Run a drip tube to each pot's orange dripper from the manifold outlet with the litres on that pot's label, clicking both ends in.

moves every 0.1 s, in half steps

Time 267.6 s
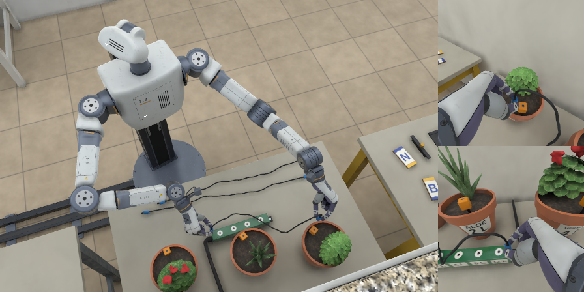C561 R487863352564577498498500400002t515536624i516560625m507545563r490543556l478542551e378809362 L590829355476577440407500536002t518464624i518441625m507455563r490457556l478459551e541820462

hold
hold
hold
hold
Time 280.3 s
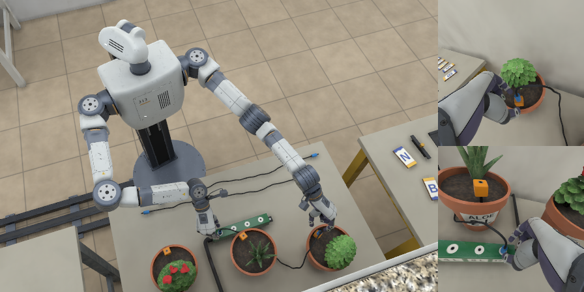C561 R494866352534594499497500400017t515525624i515569625m507544572r490539565l478539559e399802364 L588832346487594468407500537020t515476625i515427625m507456574r490460566l479461560e532802443

R479478501m500500502 L507478521i500504500
R482482501 L508480519
R487488500 L508484516
R493492499 L505490509
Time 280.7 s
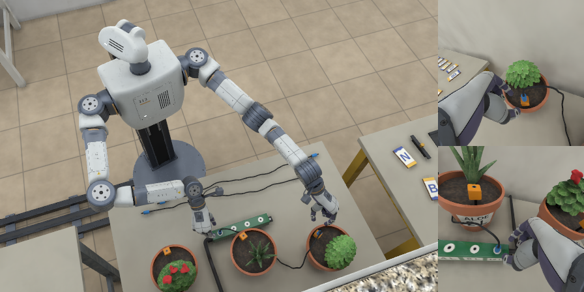C561 R491863352534594499497500400018t515524624i515569625m507544574r490540565l478539559e395801363 L590828350487594468407500537018t515476625i515430625m507456574r490460566l479461560e535803446

L502496504
R500500500 Le506494505
hold
L502500501
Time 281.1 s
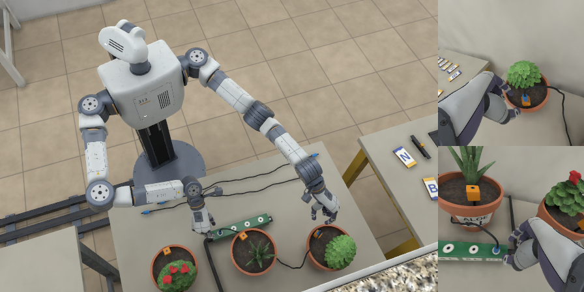C561 R490862352534594499497500400018t515524624i515569625m507544574r490540565l478539559e395800362 L590827351487594468407500537018t515476625i515430625m507456574r490460566l479461560e536802447

hold
R499498502500500503500 L500500503501502498500
R496494502501498506500 L499498507504504495500
R488488506499498512500 L500500516507508491500
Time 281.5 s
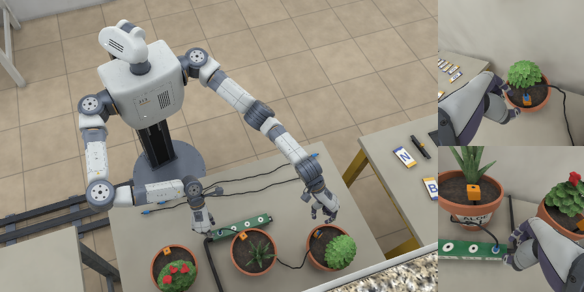C561 R490862352532595499498500400018t515524624i515569625m507544574r490540565l478539559e395800362 L590827351488594469407501538018t515476625i515430625m507456574r490460566l479461560e536803448

R480486510498496519500 L500502526512512484500
R470484515499496524500e508470499 L503510535518516481500
R461486517498494529500e504464498 L501518544520520478500
R453490521496494530500 L503530551521522476500
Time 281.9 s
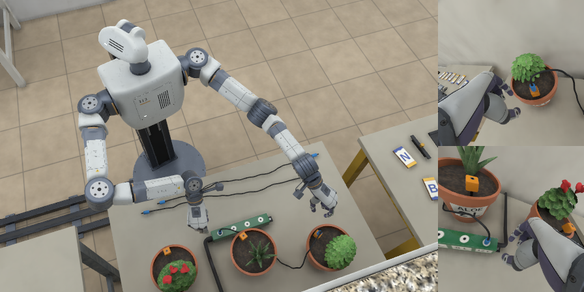C561 R483859355515599498502498400018t515524624i515569625m507544574r490540565l478539559e396795362 L590830359499598482413508549018t515476625i515430625m507456574r490460566l479461560e540807454

R447496525497494533500 L501538557523524475500
R441500527497494533500 L501544560523522475500
R435504528497494533500 L502550562521522476500
R430506531497494533500 L501554567521522476500
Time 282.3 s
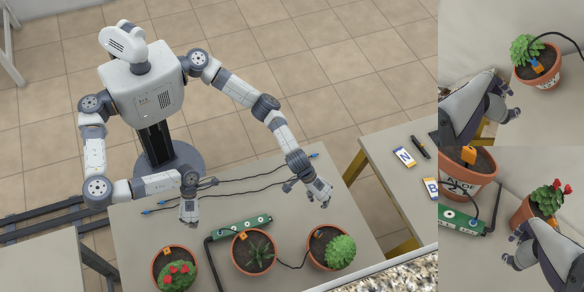C561 R470859360493600496506496400018t515524624i515569625m507544574r490540565l478539559e395791362 L591839372515599496424514564018t515476625i515430625m507456574r490460566l479461560e545816466

R428508533497494533500e497486498 L501556570521522476500
R424512535497494533500e494490498 L500560574521522476500
R424514535497496533500e497494498 L500562574521522476500
R424516535497496533500e504482501 L496564576523524475500
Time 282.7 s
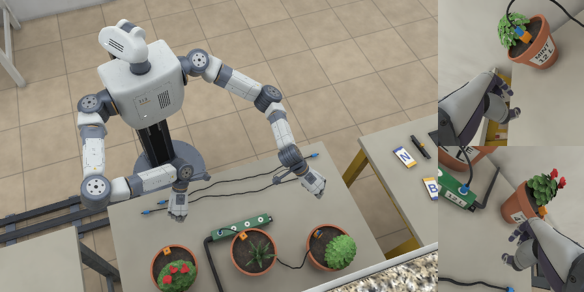C561 R454861367472596493511496401018t515524624i515569625m507544574r490540565l478539559e393789361 L592850387532594507438516577018t515476625i515430625m507456574r490460566l479461560e549822482

R426518533497494533500e515466504 L496560573523524475500
R430520531498494532500e527456508 L494558572521522476500
R432522531497494533500e525478507 L495558568521522476500
R438520527497496533500e528492507 L495552565521522476500
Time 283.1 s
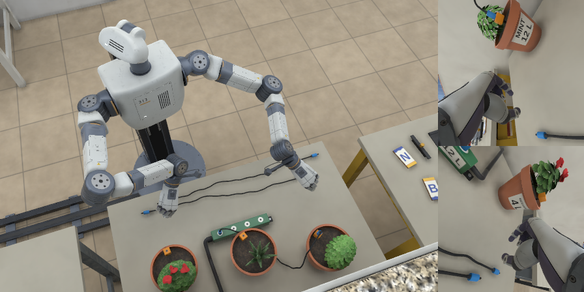C561 R439865373452587489516496401018t515524624i515569625m507544574r490540565l478539559e397783363 L592862402550585514454513588018t515476625i515430625m507456574r490460566l479461560e551825497

R441526527498496534500e540492511 L492552562521522476500
R449526523498494532500e541494512 L491542557520522475500
R454530523498494532500e541512512 L488544554521522476500
R462528519496496530500e534528509 L488536547520520478500
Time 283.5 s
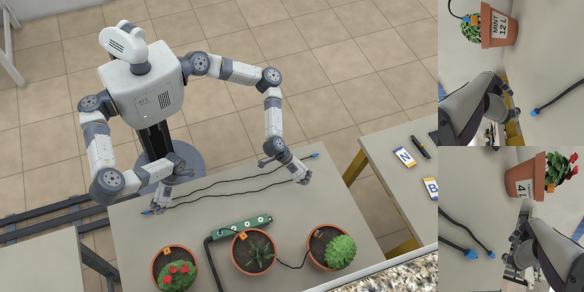C561 R428869378434574485520498402018t515524624i515569625m507544574r490540565l478539559e404783365 L590870413566573517469506595018t515476625i515430625m507456574r490460566l479461560e551825509

R472528513496496528500e535528510 L489528540519518479500
R480526510498496522500 L491522528514514483500
R488518506499498514500 L495514519509508489500
L497506510504504495500
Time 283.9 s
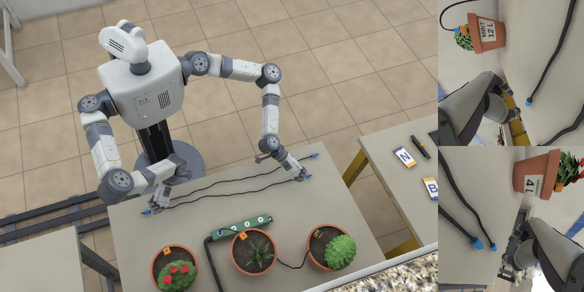C561 R424873379425564483522500403018t515524624i515569625m507544574r490540565l478539559e410788366 L589873418574565517478501597018t515476625i515430625m507456574r490460566l479461560e551823514

R499504502500500503500
hold
hold
hold
R497504498 L504506501
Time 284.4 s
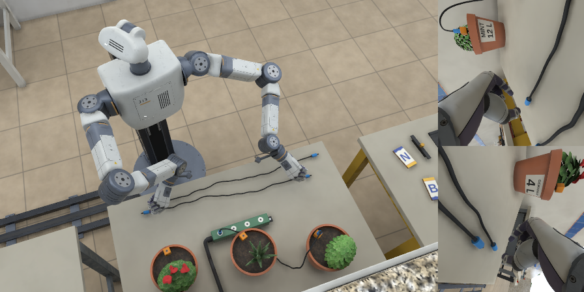C561 R424874379425564483522500403018t515524624i515569625m507544574r490540565l478539559e410789367 L589873419575564517478500598018t515476625i515430625m507456574r490460566l479461560e551823515

R492512497 L509512502
R487522497 L513522503
R482530496500498500500t500503500i499497500 L518530504t500499500i500501500
R481536495t500504500i500497500m500499500 L519536505t500494499i500505499l500500499
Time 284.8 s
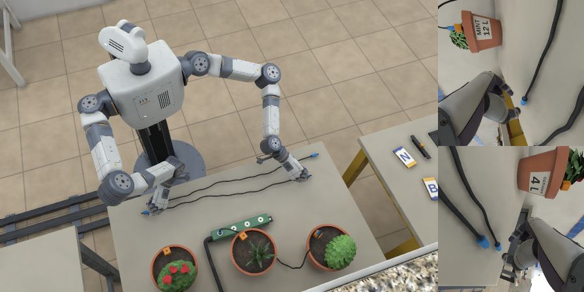C561 R421878379425564482523500403016t515526624i515568625m507544574r490540565l478539559e410791366 L592878419575564517478500598017t515476625i515431625m507456574r490460566l479461560e551824515

R484536495t500502500m499499501 L518536504t500497500i500503500l500500499
R490530497t501504499i501496499m499500500 L510532503t500494499i500505499
R496522499t500499500i500501500 L504524501t500501500i500499500l500500501
R499514502t500504499i500495499m500500499 L502516501t500501500i500500501
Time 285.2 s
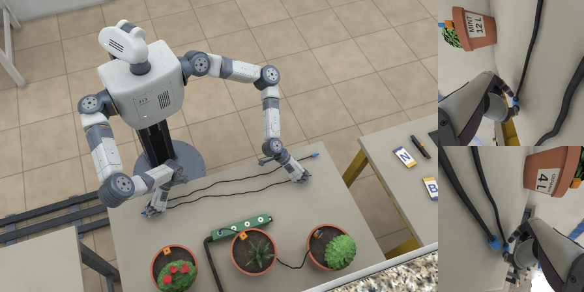C561 R419884378425564482523500403012t515528624i516566625m506544574r490540565l478539559e409796366 L594884420575564517478500598012t515471624i515434625m507456574r490460566l479461560e550827514

R499510502t501509498i501490498m500500497r500500497l501500497 L502510501i500499501
Rt501514496i502486496
Rt500495501i499505501m500500502r500500501l500500501
Rt500495501i499504501 Lt500495500i500506500
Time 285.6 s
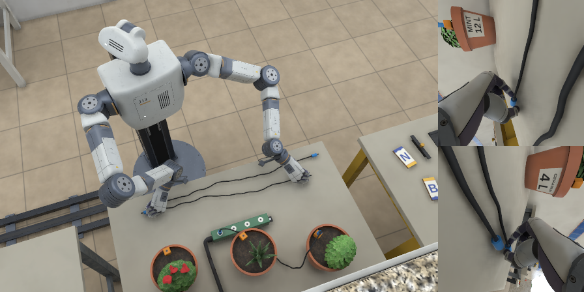C561 R419885378425564482523500403006t515532623i516562624m506543573r491540564l479539558e409797366 L594885420575564517478500598013t515472624i515434626m507456574r490460566l479461560e549827514

Rt501502500i500497500m500500501r499501501l500500501
Rt501511498i502489497m500500497r500500497l501500497 Li500506500
Rt501513497i502487496r500500497 Lt500496500i501507500
Rt500507498i500493498m500500497r500500497 Lt500496500i501507499
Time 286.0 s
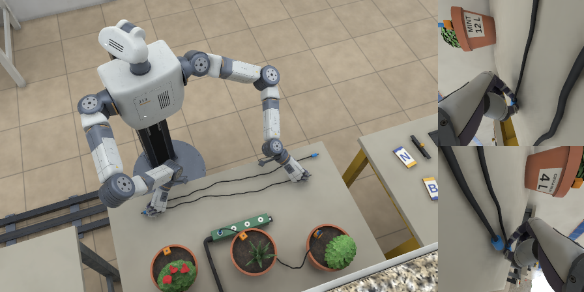C561 R419885378425564482523500403003t516534623i516559624m506543571r490540563l479539557e409797366 L594885420575564517478500598005t515468624i515439626m507456574r490460566l479461560e549827514

Rt500504499i500496499m500500497r500500497l501501498 Lt501500500i500504499
Ri500495499m500500497l501501498 Lt501494498i501508497r500500499l500500499
Rt500505499m500500497r500500497l500500498 Lt501489496i502513495m500500497r500500497l500500497
Rt500506498i501493498m500500497l500500498 Lt501492498i501508498l501500497
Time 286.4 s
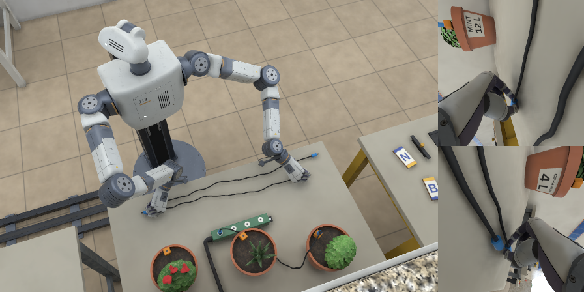C561 R419885378425564482523500403003t515534623i516559625m506544567r491540559l479540554e409797366 L594885420575564517478500598003t515467624i516442626m507456572r490460564l479461558e549827514

Rt500507498m500500497r500501498l500500498 Li501507498m500500497r500500497
Rt501508498i501493498m500500497l500501498 Lm500500497r500500497l501500498
Ri501492498r499501498 Lm500500497l500500498
Rm500501498r499501499l500501499 Lm500500497r500500497l500500498
Rt501509498i502491497l500501499 Lm500500497l500500498
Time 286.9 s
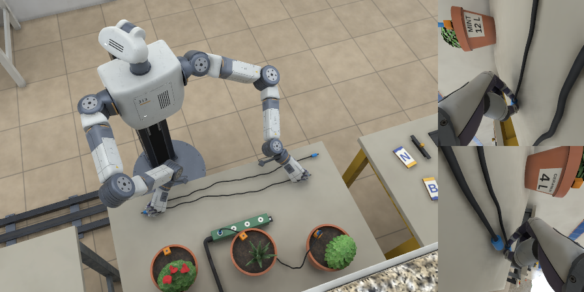C561 R419885378425564482523500403003t515534623i516559625m506544563r490541557l479541551e409797366 L594885420575564517478500598004t515467624i516442626m507456568r491460560l479461555e549827514

R502498497500500497500t501513496i502487495r500502499 L501498498500498503500t501490497i502509497m500500497r500499498l500499498
R503492492501502493500t502515495i503486494 L500494497499498504500i502510497m500500497r499499498l500499498
R510482485500504487500t502516495i503485495 L498484496494498511500t501488497i502511497m500500497l500499498
R516470477499506479500e475464490 L495472493491496518500m500499498r500499498
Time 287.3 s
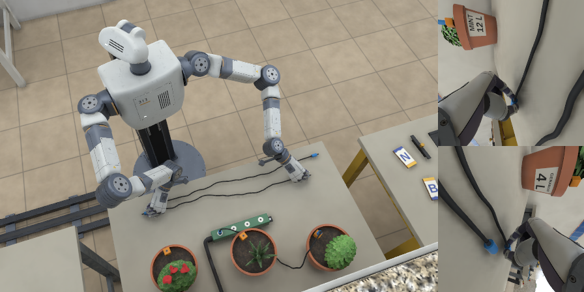C561 R420883376429568483522499402002t515535624i518559625m506545563r490543556l478541551e407794365 L593883419571568516477501597003t515467624i516442626m507456564r490459558l478459552e550826514

R524460470497508472500t502517494i501484494e464452487 L493462489487494526500e505488504
R531452464497510465500i501483493e454448487 L487458484486492530500i501512496r500499499l500499499e512474501
R542446459497512462500i502482493 L482460481484492533500
R552442460498512460500t502517494 L478456473483492535500
